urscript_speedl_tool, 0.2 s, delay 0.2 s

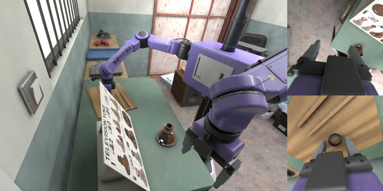R -188 606 802, 0 100 0, 3 0 -100, 64. L 174 357 214, 0 100 0, -54 0 84, 94. Base. Camera 638, 4 58 81, 100 -7 0

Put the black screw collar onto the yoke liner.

speedl(in_tool([0.000, 0.000, 0.000, 0.00, 0.00, 0.00]), a=5) # right
rq_move(82) # right
speedl(in_tool([0.000, 0.000, 0.000, 0.00, 0.00, 0.00]), a=5) # left
rq_move(0) # left
set_base([0.000, 0.000, 0.00])
